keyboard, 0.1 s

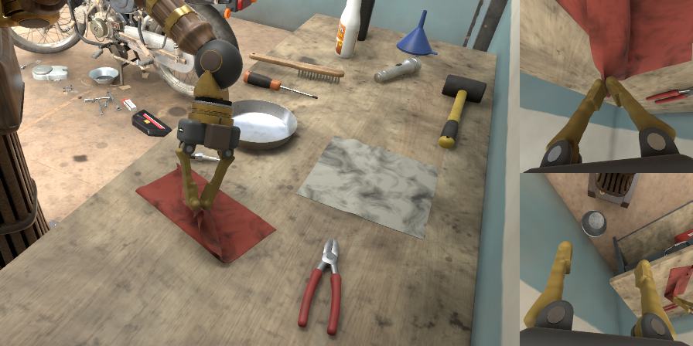R -575 294 602, 0 100 0, 94 0 34, 100. L -56 466 520, -9 85 -52, 89 30 34, 1. Camera 543, 5 61 79, 100 -8 0

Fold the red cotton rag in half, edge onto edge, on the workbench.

L> d12 r4 w7 k2 q5 j3 x1
